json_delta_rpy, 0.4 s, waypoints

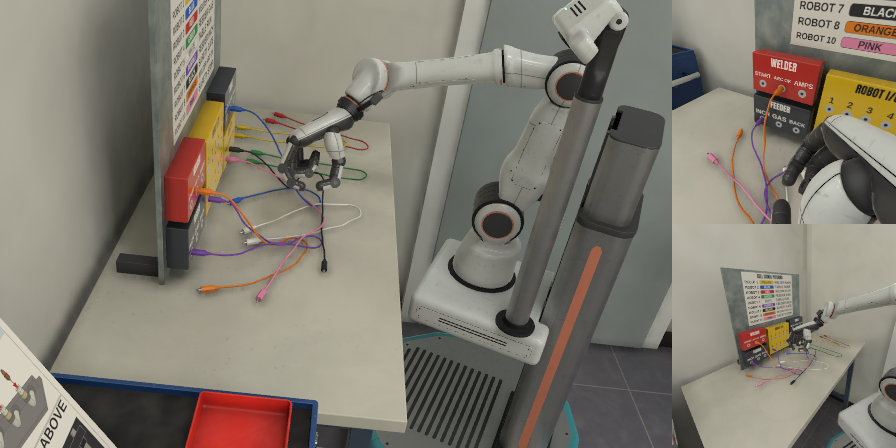R 432 264 133, -24 42 -87, 86 50 0, 8, tips 24 46 155, 25 88 157, 9 62 105, -14 57 94, -30 55 84. Base. Camera -102 1474 918, 30 -78 -55, -90 -42 11

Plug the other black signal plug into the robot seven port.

{"arm": {"position": {"x": -81.9, "y": 65.4, "z": -127.2}, "rotation": {"roll": 0.4, "pitch": 0.6, "yaw": 9.5}, "grip": 0.05, "thumb": {"thumb_x": 0.4, "thumb_y": -0.1, "thumb_z": -0.5}, "index": {"index_x": 0.0, "index_y": -0.7, "index_z": -0.1}, "middle": {"middle_x": -0.1, "middle_y": 0.3, "middle_z": 0.4}, "ring": {"ring_x": -0.1, "ring_y": 0.1, "ring_z": -0.1}, "little": {"little_x": 0.3, "little_y": 0.0, "little_z": 0.2}}, "base": {"forward": -0.1, "left": 0.0, "turn_left": 0.0}}
